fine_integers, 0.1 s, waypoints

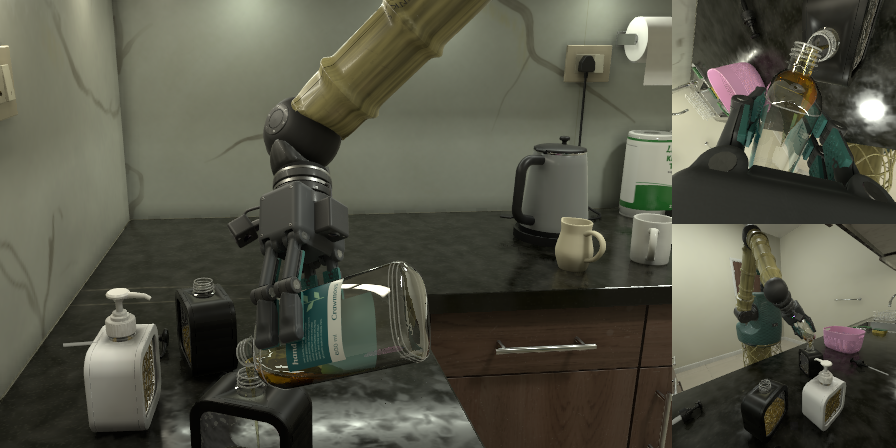R 716 -211 182, 5 67 -74, -67 -53 -52, 53. Camera 750 376 455, -11 -96 -27, -99 11 0
71619,-21051,18228,-22530,8958,2824,5315

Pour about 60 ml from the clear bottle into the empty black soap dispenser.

71810,-21112,18340,-22441,8968,2953,4346
